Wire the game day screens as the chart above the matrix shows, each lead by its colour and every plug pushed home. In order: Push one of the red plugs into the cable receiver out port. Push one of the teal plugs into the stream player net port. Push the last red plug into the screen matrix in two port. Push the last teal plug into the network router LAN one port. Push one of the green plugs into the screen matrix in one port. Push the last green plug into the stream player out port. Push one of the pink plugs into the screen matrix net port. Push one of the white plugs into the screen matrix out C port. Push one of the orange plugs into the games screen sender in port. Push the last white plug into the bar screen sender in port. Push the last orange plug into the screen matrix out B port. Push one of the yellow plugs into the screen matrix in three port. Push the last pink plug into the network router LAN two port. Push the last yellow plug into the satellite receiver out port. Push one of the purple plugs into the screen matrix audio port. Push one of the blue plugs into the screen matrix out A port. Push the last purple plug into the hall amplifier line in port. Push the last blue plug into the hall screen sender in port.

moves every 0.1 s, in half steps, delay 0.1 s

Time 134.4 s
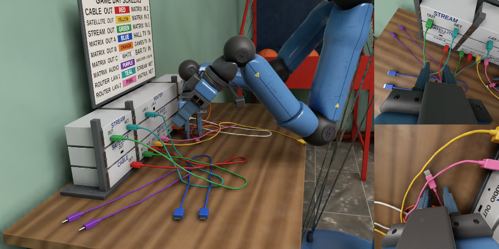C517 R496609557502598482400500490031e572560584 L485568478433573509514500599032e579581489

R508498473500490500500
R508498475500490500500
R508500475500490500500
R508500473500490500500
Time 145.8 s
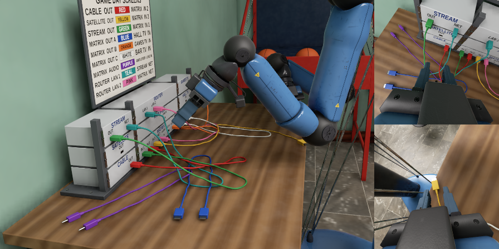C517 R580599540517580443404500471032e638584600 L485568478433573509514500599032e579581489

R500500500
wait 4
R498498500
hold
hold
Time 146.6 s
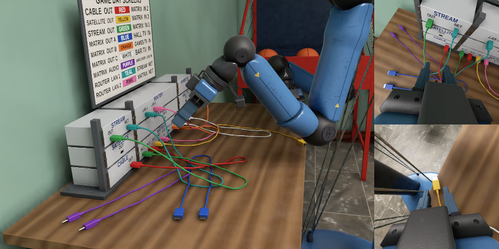C517 R580599540518581444405500470032e638584599 L485568478433573509514500599032e579581489

hold
R507516485500496500500
R512530473500492500500
R510532475
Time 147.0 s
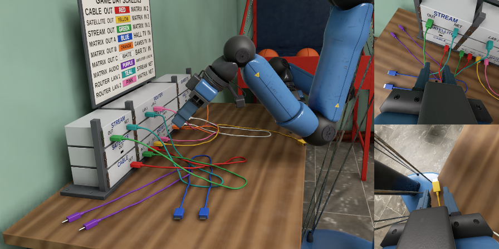C517 R582602536519581444406500467032e638584600 L485568478433573509514500599032e579581489

R506526480
R505518486
R505512492500500500468
R502506496
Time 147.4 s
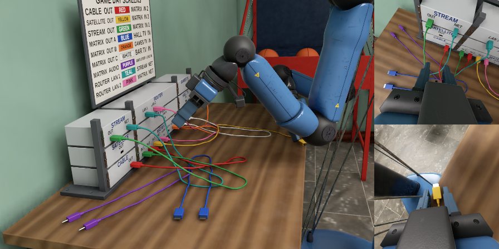C517 R583607533520581445406500467032e639584601 L485568478433573509514500599032e579581489

hold
hold
hold
hold
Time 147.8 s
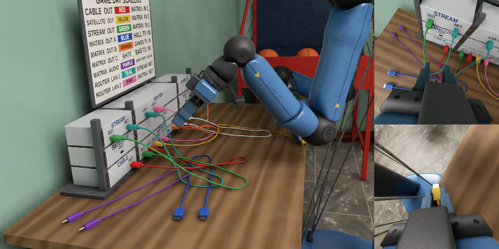C517 R583607533520581444406500467019e639584601 L485568478433573509514500599032e579581489

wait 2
R496466500500506500500
R488432501500516500500
R466424501500532500500
R442432501500548500500
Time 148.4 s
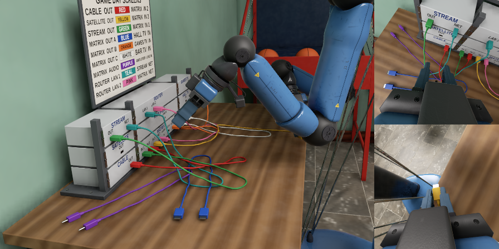C517 R581598533514581443403500475019e636584599 L485568478433573509514500599032e579581489

R428446500500556500500
R428462500500558500500
R428474500500556500500
R430482502500556500500
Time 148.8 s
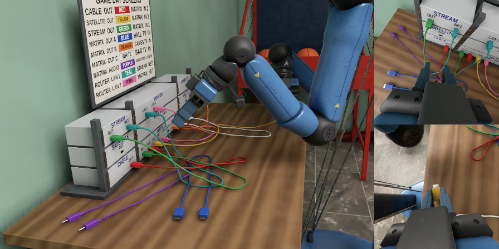C517 R565587533490581442402500518019e630584596 L485568478433573509514500599032e579581489

R432488502500558500500
R432492500500558500500
R432494500500556502500
R432496500500556502500
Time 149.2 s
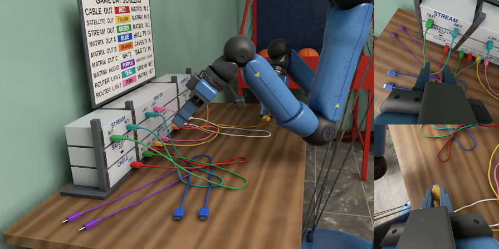C517 R550585534467581452418501558019e625583593 L485568478433573509514500599032e579581489

R430496502500558500500
R428496502500558500500
R424496502502556500500
R418492501502556500500
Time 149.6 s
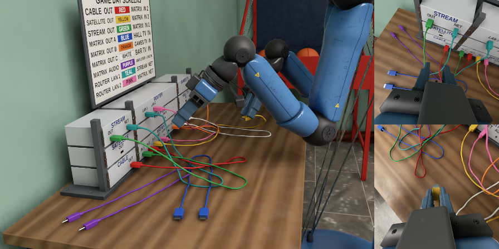C517 R534584534449581470450501587019e616582586 L485568478433573509514500599032e579581489

R412488501500554500500
R410486500500548500500
R420484501500530500500
R438486503500514500500
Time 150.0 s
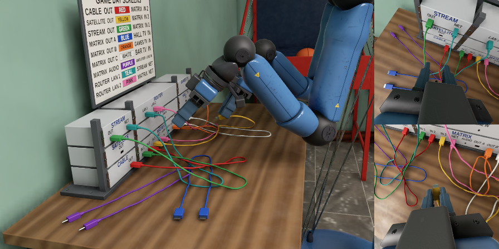C517 R514581534442581491486500599019e602576576 L485568478433573509514500599032e579581489

R466492503
R490496501
hold
hold
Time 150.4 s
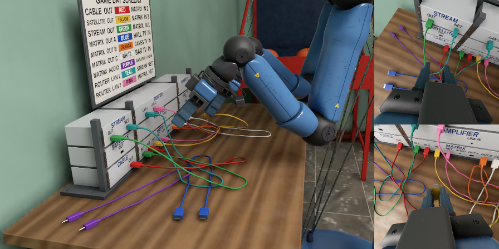C517 R508580534442581493489501599019e599574575 L485568478433573509514500599032e579581489

hold
hold
B500503500
B500509500
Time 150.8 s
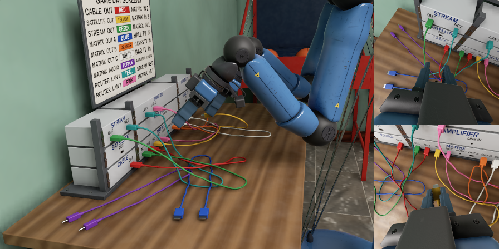C517 R508580534442581493489501599019e599574575 L485568478433573509514500599032e579581489

B500518500
B500528500
B500536500
B501543500
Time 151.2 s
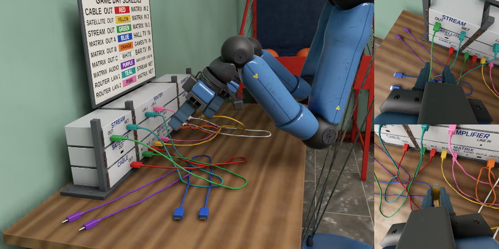C517 R504580524442581493489501599019e595574564 L482568467433573509514501599032e575581478

B501547500
B500550499
B500551499
B500550500
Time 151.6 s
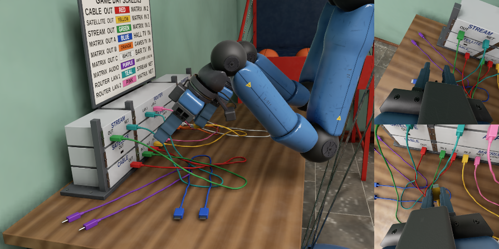C517 R497580503442581493489501599019e588574543 L474568446433573509514500599032e568581457

B500547500
B500543500
B500536500
B500528500
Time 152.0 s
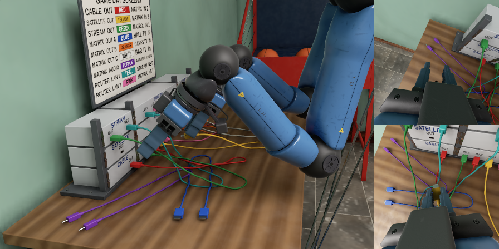C517 R491580484442581494489500599019e582574525 L468569428433573510514500599032e562581439

B500520500
B500510500
hold
hold
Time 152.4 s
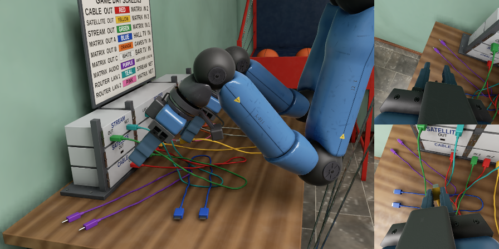C517 R489580479442581494489500599019e580574520 L466568423433573510514500599032e560581434

hold
hold
hold
R470508499500508500500
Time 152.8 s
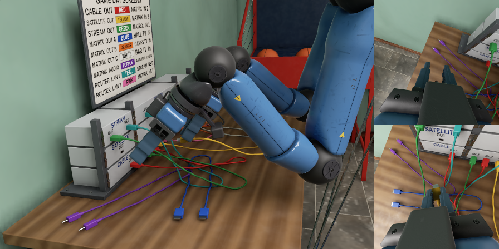C517 R489580480442581493489501599019e580574521 L467568423433573509514500599032e560581434

R440518503500518502500
R417526505500532502500
R407528506500544504500
R409522506502542504500
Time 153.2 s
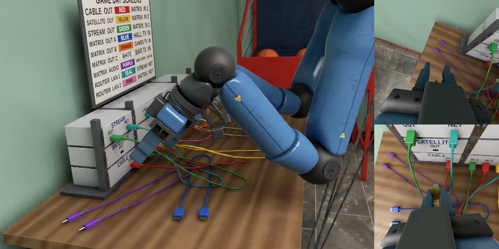C517 R472585481441581507513501599019e570567515 L467568423433573509514500599032e560581434

R419516507502536504500
R433508512500524502500
R449502516
R471498512
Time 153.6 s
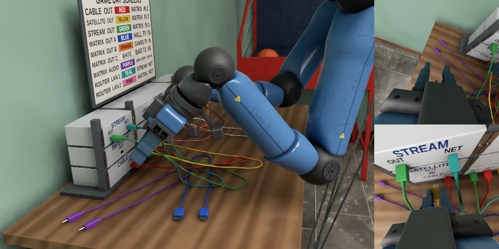C517 R457588483443580518530500595019e559557511 L467568423433573509514500599032e560581434

R492498503500502502500
hold
R502498498500500500500
hold
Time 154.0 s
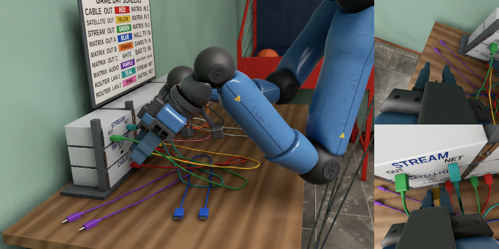C517 R456588483442579519531500595019e558557511 L467568423433573510514500599032e560581434

hold
R488502497500500498500
R478502494498500496500
R478500498
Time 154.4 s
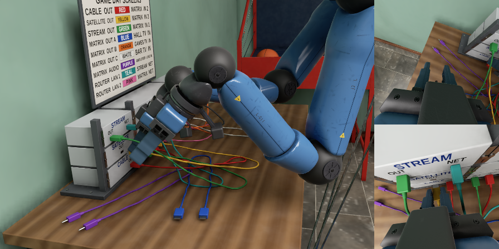C517 R454588483443580518531500595019e556554510 L467568423433573509514500599032e560581434

R486500503
R490498503
R492498503
R490500503
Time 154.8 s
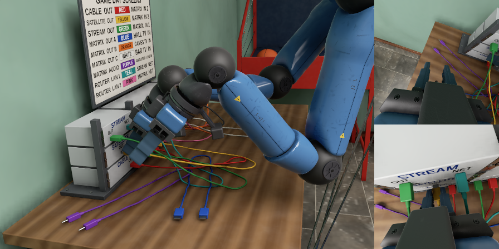C517 R451588483444581518531500595019e554552510 L467568423433573509514500599032e560581434

R488500503
R486500505
R482500504
R481500506
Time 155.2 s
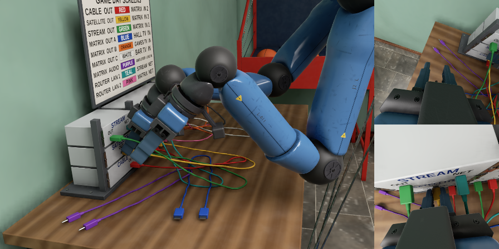C517 R450588483445581518531500595019e552551510 L467568423432573510514500599032e561581434

R479500506
R479500506
R488500503
R496500500
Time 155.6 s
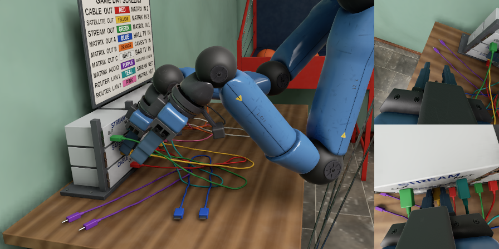C517 R449588484445582518531500595019e552550510 L467568423432573510514500599032e561581434

R506500499
R508500497
hold
hold
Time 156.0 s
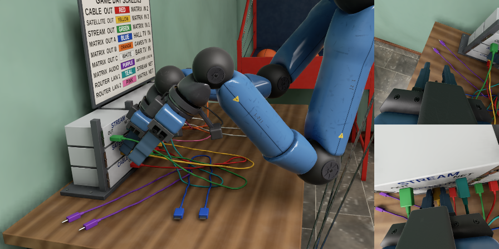C517 R449588484443580518531501595019e553552510 L466568423433573510514500599032e560581434

R506500499500500498510
R506500499500500498508
hold
R506498499
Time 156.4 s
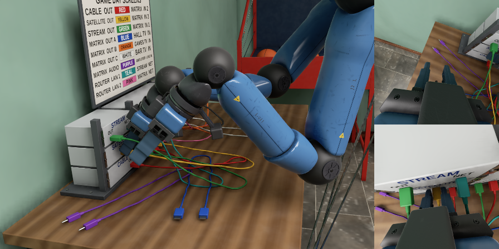C517 R450588483444581518531500595029e553552510 L466568423433573509514500599032e560581434

R504496498
R510492495
R523484492 L500506502500500500492
R537474489 L507530507500494498500
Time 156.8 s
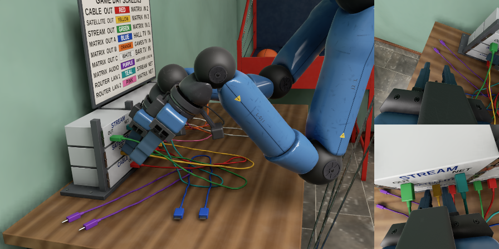C517 R453586482444581518531500595027e555553510 L466569423433573509514500599032e561581434

R549468490 L511558515501484494500
R564460505 L498572522499468488500
R574460526 L480572526499456484500
R567472560502502500500 L449558528502452482500
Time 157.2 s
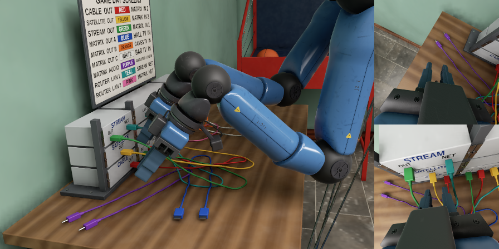C517 R467578483443581518531501595027e563561511 L466583427439579495492500600024e567583439

R555486589502504502500 L423544528503450482500
R548494602 L409536529503454484500
R545496604502504500500 L407534530505462486500
R547494606502506502500 L409532529505478492500
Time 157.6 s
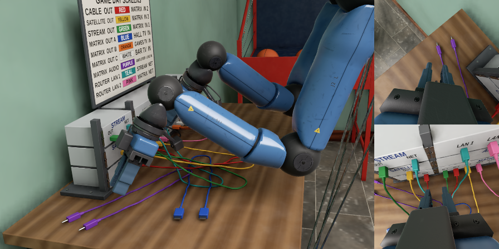C517 R478576504443580519533500595027e573571522 L447593434453586479459500591024e546577442

R547494604502506502500 L416528525
R547494604502506502500 L428524520500500500500
R547494604502506502500 L445518515
R547496606502506502500 L467510509
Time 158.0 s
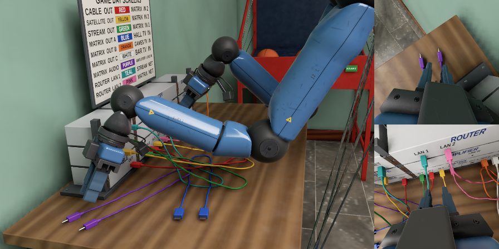C517 R488574527442578522536501593027e583577533 L431598439456587477456501590024e533570445

R545496604502506502500
R546494602502504502500
R547492604504504502500
R547494604504506502500
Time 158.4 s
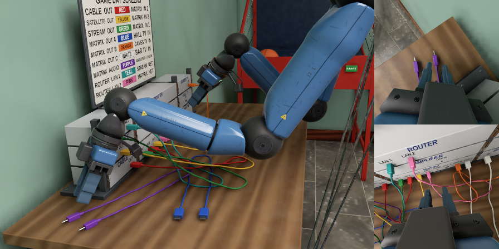C517 R499573550441577525539500592027e593581541 L429599439455587478456500590024e532570445

R546496602502506502500 L500500500
R546494602502506502500
R548494602502506504500
R548494602502506504500
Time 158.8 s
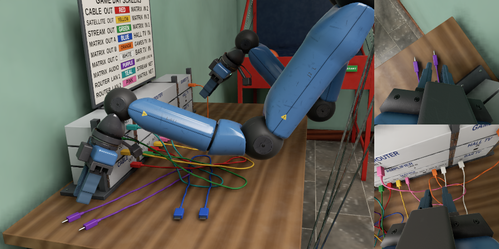C517 R509572572440575527542501591027e601583545 L429599439455587478456500590024e532570445

R548494602502506502500
R546494602
R546494602502504502500
R546494602502506502500
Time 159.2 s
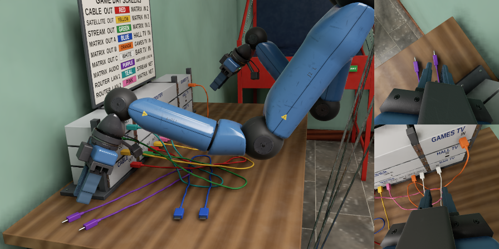C517 R519571595440574530545501589027e604583549 L429599439455587478456500590024e532570445

R546494602
R544494596502504500500
R541494590
R534494575
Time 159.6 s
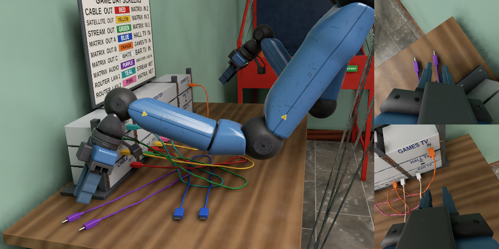C517 R529569616440573531547501588027e603582556 L429599439455587478456500590024e532570445

R525496558
R515498531
hold
hold
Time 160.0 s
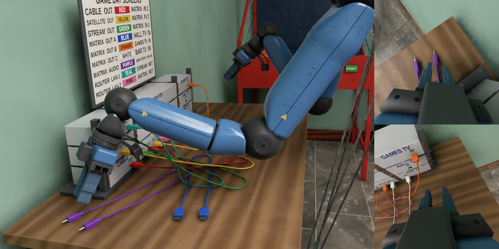C517 R533569624440573532547501588027e602581560 L429599439455587478456500590024e532570445

hold
hold
hold
L493514493500488500503
L485530487500478500500
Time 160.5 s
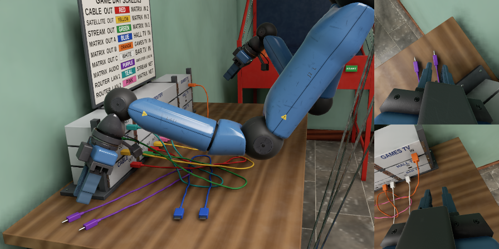C517 R533569624440573532547500588027e602581559 L429599439455587477455500589024e532569445

L483532487500484500500
L485528491
L491520493
L496512496500500500473
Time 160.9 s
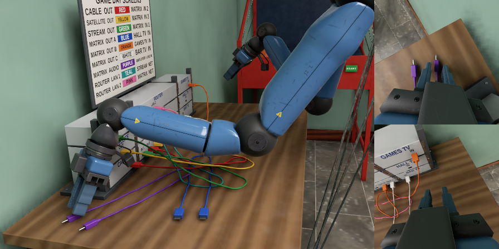C517 R533569624440573532547500588027e602581559 L426606436458587473447501585027e529568445

L498504498
hold
L500500500
hold
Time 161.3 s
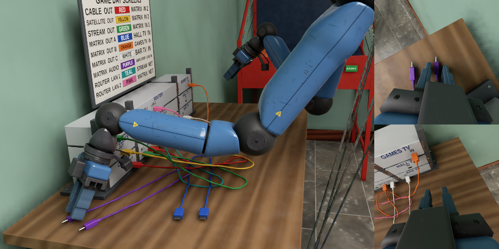C517 R533569624440573532548500588027e602581559 L425607436458587473447501584022e529567445

hold
hold
hold
L510482497500504500500
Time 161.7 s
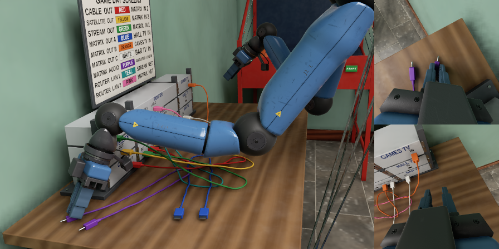C517 R533569624440573532548500588027e602581559 L425607436458587473447500585011e529567445

L523462492500510500500
L541448489500514502500
L561442487500518502500
L575446488500522502500
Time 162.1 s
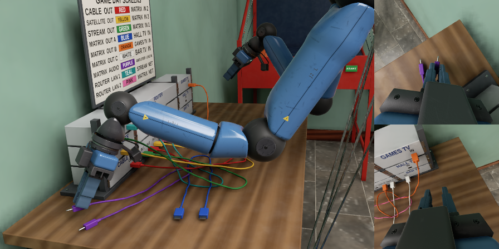C517 R533569624440573532547500588027e602581559 L434597434454586478456500590011e536572443

L583454491498524502500
L587462497498524502500
L588466505500524502500
L587472521500524502500
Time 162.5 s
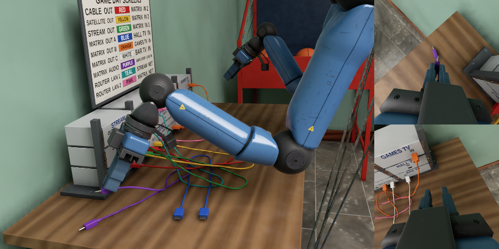C517 R533569624440573532548500588027e602581559 L453588433449585486473500596011e551579441

L583476535498524502500
L576482549498522502500
L571486562500520502500
L564492570500520502500
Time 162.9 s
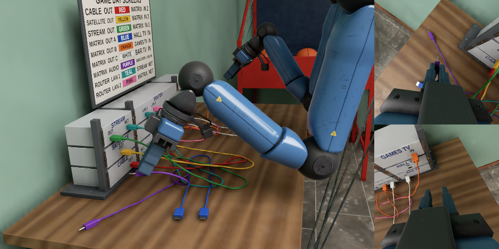C517 R533569624440573532548500588027e602581559 L470583444445583494490501599011e566582442

L558494575500520502500
L551496581502518502500
L547496586502516502500
L541496588502514500500
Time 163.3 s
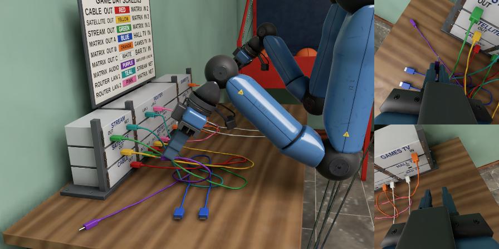C517 R533569624440573532548500588027e602581559 L482582461443582501503501600011e575584442

L537498589500514500500
L533498591500514500500
L531498591502512498500
L528498593502512498500
